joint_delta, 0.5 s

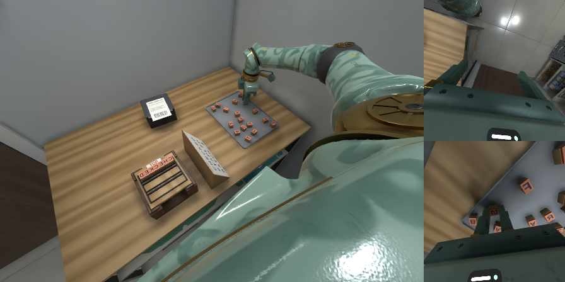R joints 69 64 -81 62 -116 81 101, 481 -549 25, 0 0 -100, -80 60 0, 21. L joints 23 128 -16 115 153 -92 38, 334 462 348, 0 0 -100, 0 100 0, 110. Torso joints 316. Base. Head -40 56. Camera 129 -46 559, 43 -36 -83, -65 -76 0

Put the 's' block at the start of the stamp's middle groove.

R540544498597467554526479 B500500500
